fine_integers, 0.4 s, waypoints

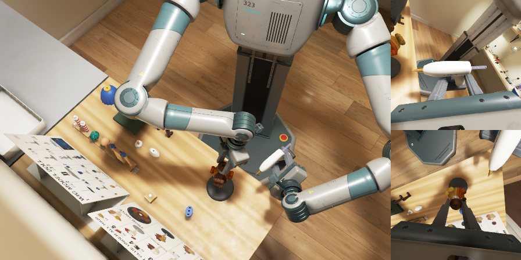R 481 -16 210, 13 -16 -98, 75 66 -1, 37. L 382 163 207, -82 -30 -49, -57 43 70, 47. Base. Camera 978 92 1423, -44 -18 -88, -32 95 -3
48107,-1555,20964,12209,26886,-1372,3657,38165,16253,20662,12533,-16894,-3537,4651,0,0,0

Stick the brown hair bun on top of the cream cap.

48125,-1586,19535,12179,26892,-1262,3070,38174,16170,20726,12545,-16889,-3557,4555,2,-5,3
